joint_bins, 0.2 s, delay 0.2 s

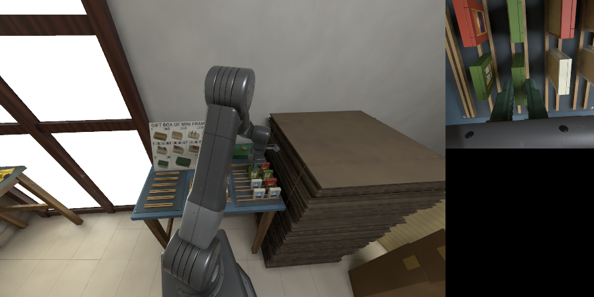R joints 43 41 87 0 52 62, 382 -390 927, 0 0 -100, -96 27 0, 15. Torso joints 478. Base. Camera -88 -32 1530, 73 -26 -63, -34 -94 0

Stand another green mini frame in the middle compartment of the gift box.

118 111 136 128 136 138 19 128 128 128 128
